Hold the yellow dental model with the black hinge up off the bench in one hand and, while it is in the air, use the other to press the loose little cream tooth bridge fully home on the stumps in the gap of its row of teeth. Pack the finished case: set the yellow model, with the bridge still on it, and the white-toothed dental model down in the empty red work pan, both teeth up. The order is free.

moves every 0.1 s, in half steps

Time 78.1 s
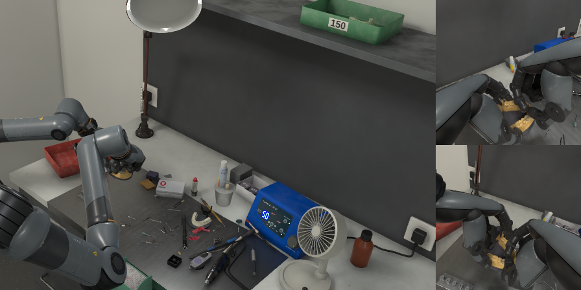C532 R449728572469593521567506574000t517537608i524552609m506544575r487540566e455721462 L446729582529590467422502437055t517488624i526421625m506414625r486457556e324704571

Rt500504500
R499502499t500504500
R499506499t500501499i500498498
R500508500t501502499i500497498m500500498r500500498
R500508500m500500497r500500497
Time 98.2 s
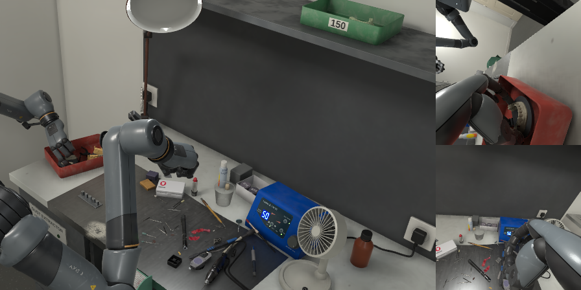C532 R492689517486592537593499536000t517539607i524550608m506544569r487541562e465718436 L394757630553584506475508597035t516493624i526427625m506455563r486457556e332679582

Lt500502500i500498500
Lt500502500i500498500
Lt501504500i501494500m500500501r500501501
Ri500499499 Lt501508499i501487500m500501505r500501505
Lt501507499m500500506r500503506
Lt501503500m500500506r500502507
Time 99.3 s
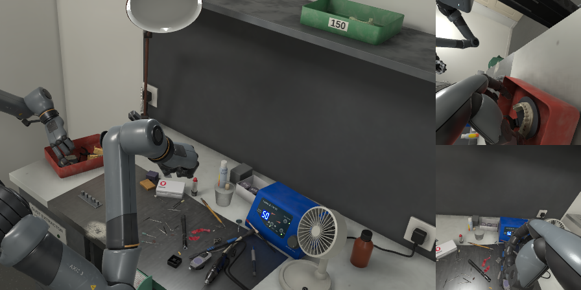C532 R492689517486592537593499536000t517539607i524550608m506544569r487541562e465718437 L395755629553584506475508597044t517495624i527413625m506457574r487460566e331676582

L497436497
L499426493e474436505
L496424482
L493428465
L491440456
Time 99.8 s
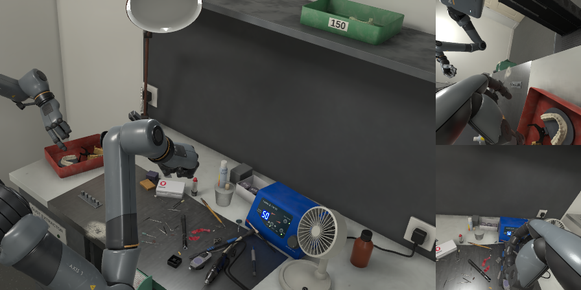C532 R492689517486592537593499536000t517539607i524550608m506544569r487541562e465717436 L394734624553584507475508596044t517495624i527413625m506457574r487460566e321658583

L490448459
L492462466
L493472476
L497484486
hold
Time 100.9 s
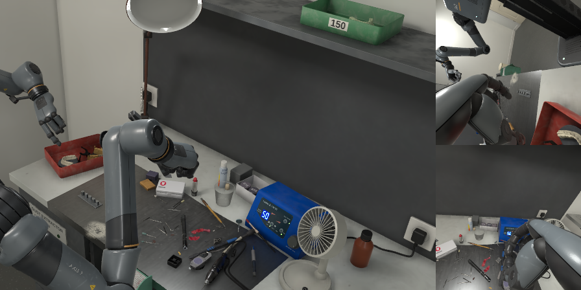C532 R492689517486592537593499536000t517534608i525557610m506544571r487541563e465717436 L392726617553584506475508597044t517495624i527413625m506457574r487460566e312650580

Rt500480501i502522501
Rt500488500
Rm500500501
hold
hold
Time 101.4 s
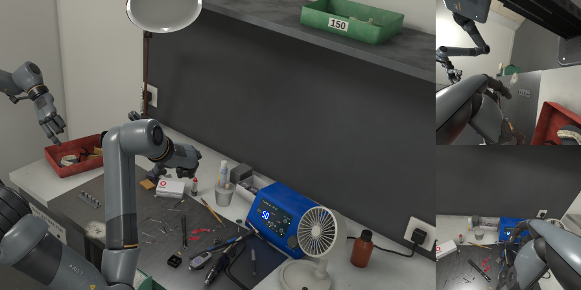C532 R492689517486592537593499536031t517514609i527579611m506544575r487540567e465717436 L392726617553584506475508597044t517495624i527413625m506457574r487460566e312650580

hold
hold
hold
hold
hold
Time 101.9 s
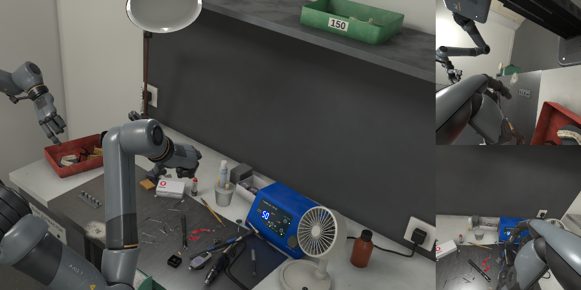C532 R492689517486592537593499536031t517514609i527579611m506544575r487540567e465717436 L392726617553584506475508597044t517495624i527413625m506457574r487460566e312650580

done
